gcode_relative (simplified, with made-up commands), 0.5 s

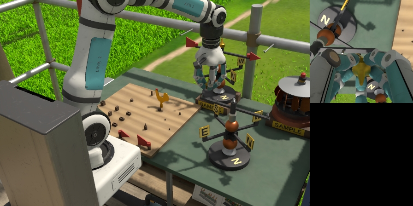R 540 -144 299, 0 1 -100, 81 59 1, 23, tips 0 -19 147, 18 -6 147, 11 16 147, -12 16 147, -18 -6 147. Base. Camera -421 -590 901, 68 49 -54, 56 -83 -5

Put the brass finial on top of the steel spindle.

G91 G1 X-1.4 Y-88.7 Z6.2 A0.0 B0.1 C7.7 S7.6
